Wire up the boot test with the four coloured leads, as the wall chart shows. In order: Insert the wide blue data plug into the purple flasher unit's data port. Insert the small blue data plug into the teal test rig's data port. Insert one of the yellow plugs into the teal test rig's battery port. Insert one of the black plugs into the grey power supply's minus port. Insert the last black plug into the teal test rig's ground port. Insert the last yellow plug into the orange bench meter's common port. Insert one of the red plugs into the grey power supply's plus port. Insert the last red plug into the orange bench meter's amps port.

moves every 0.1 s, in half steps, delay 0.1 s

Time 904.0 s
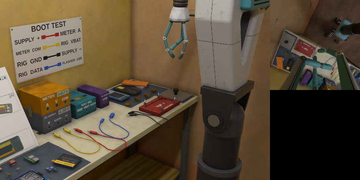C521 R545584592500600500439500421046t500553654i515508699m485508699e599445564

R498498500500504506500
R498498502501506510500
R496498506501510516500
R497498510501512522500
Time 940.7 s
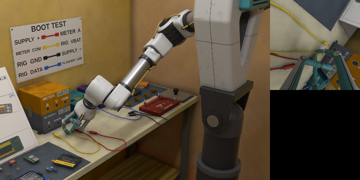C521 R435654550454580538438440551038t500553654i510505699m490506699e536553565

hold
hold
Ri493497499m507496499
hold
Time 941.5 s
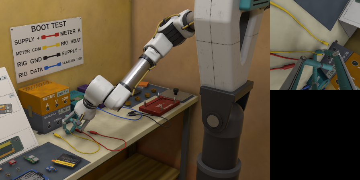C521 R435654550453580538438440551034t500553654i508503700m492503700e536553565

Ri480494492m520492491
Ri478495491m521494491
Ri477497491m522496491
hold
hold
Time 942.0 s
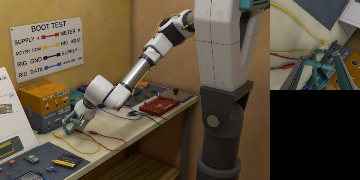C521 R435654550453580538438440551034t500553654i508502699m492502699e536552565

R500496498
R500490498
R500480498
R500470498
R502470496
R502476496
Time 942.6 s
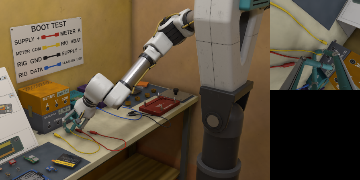C521 R435652550453580538438440551034t500553654i508502699m492502699e537551566

R502486498
hold
hold
R500498498
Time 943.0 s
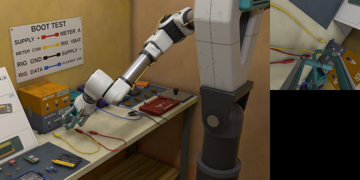C521 R435649550453580538438440551034t500553654i508502699m492502699e537550567

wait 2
R504492500
R510484501e507484512
R519466509
R527452515500498500500
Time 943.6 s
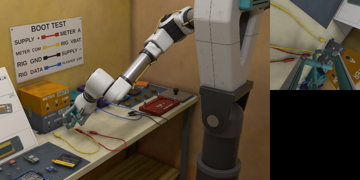C521 R436647550453580538438440551034t500553654i508502699m492502699e538549567

R537440526
R548438538498498498500e555452551
R557448551498498498500e565454553
R563464563e575460550
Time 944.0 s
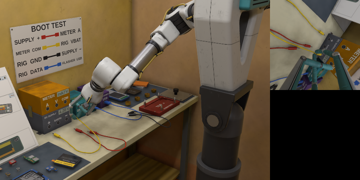C521 R443638555453580537438440550034t500553654i508502699m492502699e544543574

R566480573500496498500e585470546
R564488577e584474540
R560496579e582476534
R556508577500498500500e575482526
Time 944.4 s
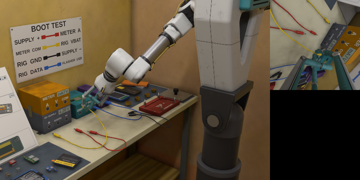C521 R454635568453581536436441549034t500553654i508502699m492502699e557537582

R542532572e557498515
R523552565500498500500e534512504
R503562552
R490558539500498500500
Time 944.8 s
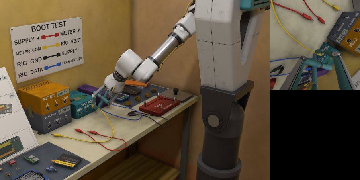C521 R460641580453581535436441549034t500553654i508502699m492502699e567536585

R487544523
R489528513
R492512504
hold
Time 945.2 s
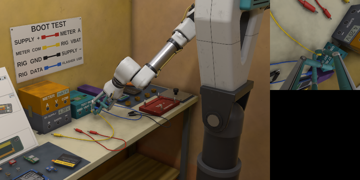C521 R458649585453581535435441549034t500553654i508502699m492502699e566540583

hold
hold
hold
hold
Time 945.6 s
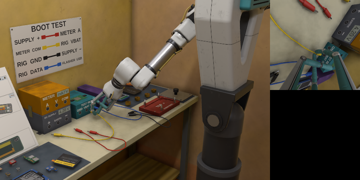C521 R458649585453581535435441549034t500553654i508502699m492502699e565541583

R500498498
R498498500
R494498502
R490496507502498498500
R488496509
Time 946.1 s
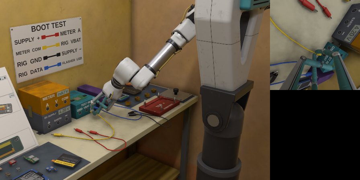C521 R457649586453581535435441549034t500553654i508502699m492502699e565541583

R488496509
R488496507500500500500
R488496507
R490498505
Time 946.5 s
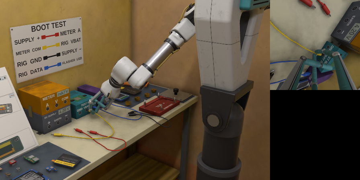C521 R455649588453581535435441548034t500553654i508502699m492502699e563540583

R494498502
hold
hold
R498496498
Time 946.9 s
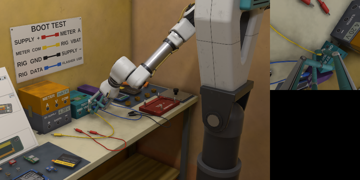C521 R454649588453581535434442548033t500553654i507501699m492501699e563540582

hold
R496496500
R492496502
R488496505502500502500
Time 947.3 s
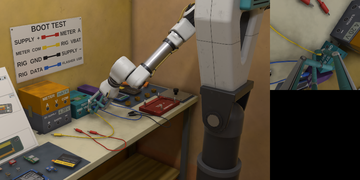C521 R454649588453581535434442548033t500553654i507501699m492500699e562540582

R482494507504500504500e490502497
R481494511506500508500e494508496
R481494511509500510500
R483494511507500510500
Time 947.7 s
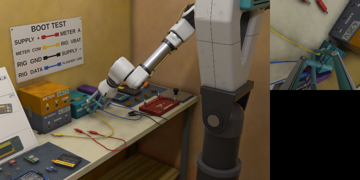C521 R452649590451579536436439547034t500553654i507497698m492496698e561541582

R485494511507500510500i492510500m509511500
Ri490512500m510512500
hold
R488492507i489512500m512511500
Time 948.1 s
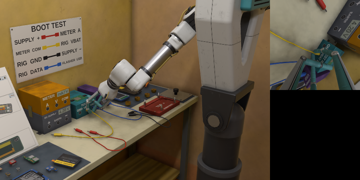C521 R451648590448576538438436545034t500553654i507496698m492495698e562543581

Ri488511499m513510499
Rm514510499
hold
R490494507
R494496504
R498498500
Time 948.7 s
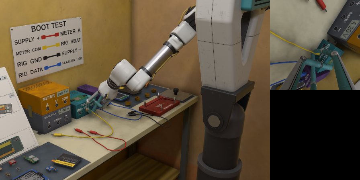C521 R451648590448576538438436545034t500553654i507496698m492495698e562543581

R502500498
R504500496
R506500496
R504498498
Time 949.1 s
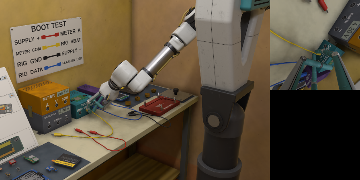C521 R452649590448576539438435545033t500553654i507502700m493500700e563544581

R502498498
hold
hold
hold
Ri504502500m493504500
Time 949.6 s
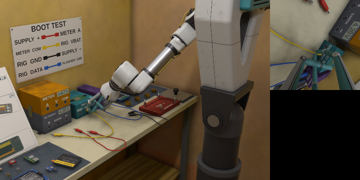C521 R453649589448576539439435545034t500553654i508504700m493503700e564544581

Ri505503500m489506500
Ri507504500m490506499
Ri506504501m494504500
Ri501501500m502499500
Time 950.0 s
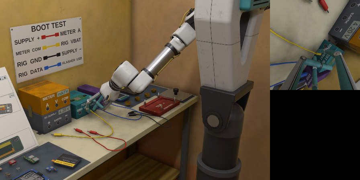C521 R452649590447576539439435544045t500553654i513507700m484508700e564544581

Ri498499500m505498500
Ri497498499
hold
hold
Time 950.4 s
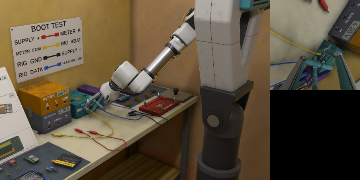C521 R452649590447576539439435545041t500553654i512507700m488507700e564545581

R504490496m501500500
R510482493
R522468491
R538460490500496500500e539466520
R558462495500486498500e563460525
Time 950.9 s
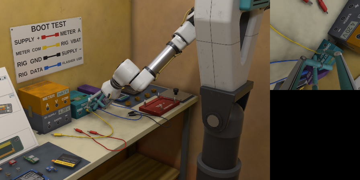C521 R455646589447576539439435545041t500553654i512506700m488507700e566543582

R576470502500476498500e583460526
R589482509500468496500
R593486513498462496500
R593490515498460496500
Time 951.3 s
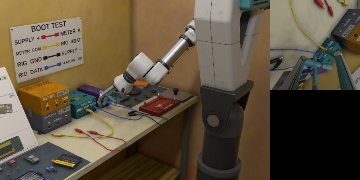C521 R467642589444577531432436535041t500553654i512506700m489507700e578537586

R591490517498458496500
R593496517498458496500
R591496517498458496500
R591500517498458496500
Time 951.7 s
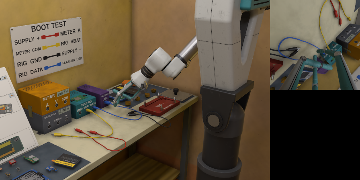C521 R483641592440578516424438518041t500553654i512506700m489507700e596530588

R589500519500458496500
R581502520500460496500
R571500518500462496500
R553500511498470498500
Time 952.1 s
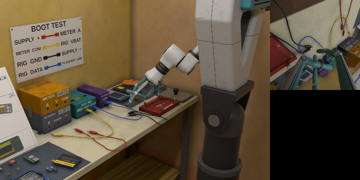C521 R498642594439579501421439499041t500553654i512506700m489507700e608523587

R536498508498478498500
R520498501
hold
hold
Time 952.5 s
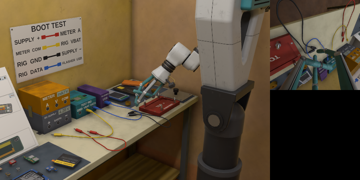C521 R504642595440580493421440490041t500553654i512506700m489507700e610519587

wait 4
R498496498
hold
hold
hold
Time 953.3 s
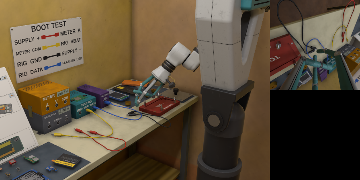C521 R504642595441580492421440490041t500553654i512506700m489507700e609519588

R500502498
R502506498
R502518498500498500500
R504528498
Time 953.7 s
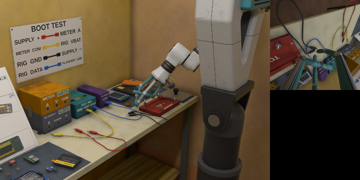C521 R504643595441580492421440490041t500553654i512506700m489507700e609519588

R504538498502496500500
R504546498
R500544498
R496538496
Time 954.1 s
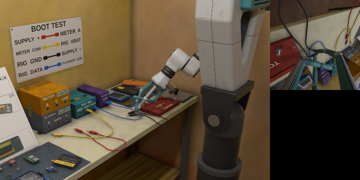C521 R504650595441580492421440488041t500553654i512506700m489507700e608524587

R494524496
R492510494
hold
hold
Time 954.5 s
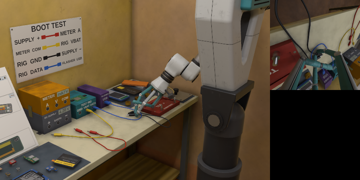C521 R503654595441580492421440488041t500553654i512506700m489507700e607530586

hold
hold
Rm502499500
R500498498i491495498m509495498
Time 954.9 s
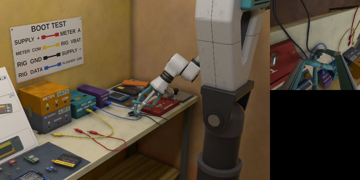C521 R503654595441580492421440488041t500553654i512506700m489507700e607530586

hold
Ri490495498m510494497
Ri486493496m513493496
Ri484493495m516491494
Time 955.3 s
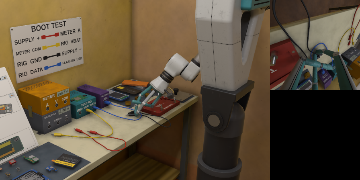C521 R503654595441580492421440488035t500553654i508504699m492504699e607530586

Ri482493494m518492493
Ri479494491m520492491
Ri478495491m521494491
Ri477497491m522496491
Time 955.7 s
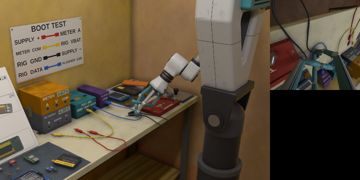C521 R502654595440580492421440488034t500553654i508502700m492502700e607530586

Ri476498491m523498491
Ri476500491m524499491
Ri475501491m525500491
hold
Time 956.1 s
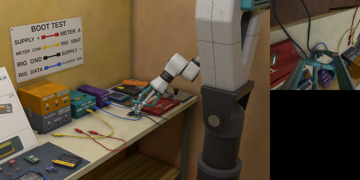C521 R503654595441580492421440488033t500553654i506504700m494504699e607530586

hold
R500494496
R498488496
R498476496
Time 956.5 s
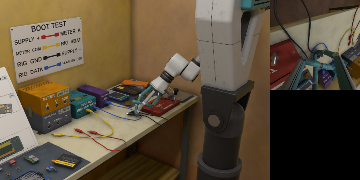C521 R503654595441580492421440488034t500553654i507505700m494505700e607530586

R500468498
R502470498
R500476498
hold
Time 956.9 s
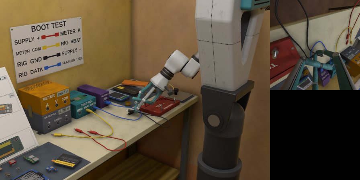C521 R503650595441580492421440488034t500553654i507505700m494505700e607526587

R500492498
hold
hold
hold
R498490494500504500500
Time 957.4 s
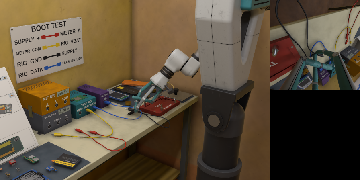C521 R503649595441580492421440488034t500553654i507505700m494505700e607525587

R491484488498508498500
R481470477498514496500
R470458468498518496500
R458444458500524494500
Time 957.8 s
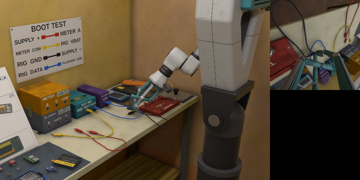C521 R501646593441581494419441493034t500553654i507505700m494505700e607523588

R449438451500526494500
R437442445500528492500
R429456444498528492500e446494507
R419474442498528492500e438518505
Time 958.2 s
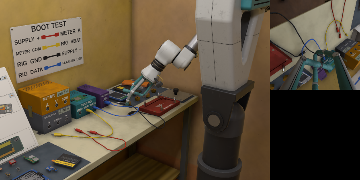C521 R492637586444583503417444506034t500553654i507505700m494505700e601516589

R415486442498528492500e434540501
R413492443498528492500e424552498
R411492445500528494500e424554494
R411492443500526494500e417550490
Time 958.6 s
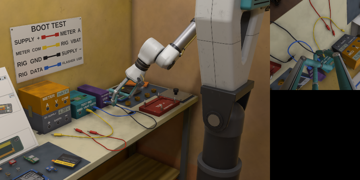C521 R477635577449586510417448521034t500553654i507505700m494505700e589521590

R411492443500526494500
R411492445498528494500
R411496445498528494500
R413506445498528494500
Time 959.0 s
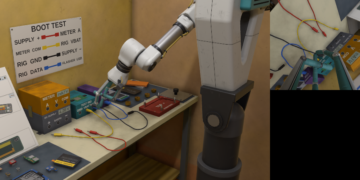C521 R462634569455588517420452535034t500553654i507505700m494505700e572528588

R419520444500528494500e386528460
R429542450500526492500
R440558459500524494500
R449560479500518496500
